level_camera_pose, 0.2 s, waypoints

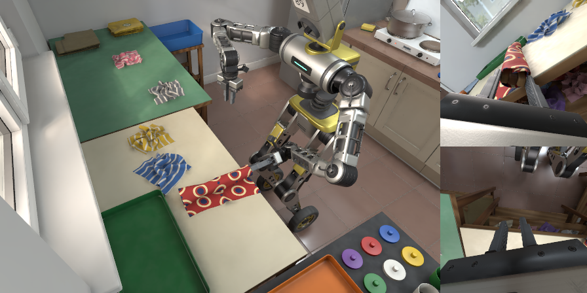R 46 787 1068, 0 100 0, 75 -1 -66, 24. L 128 889 737, -87 0 -50, -31 78 54, 48. Base. Camera 919, 0 72 70, 100 0 0
R511697517500600500575499434024 L532722434413500450469578554048 B500500500

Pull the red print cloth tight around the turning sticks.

L532723434413500450463566565038
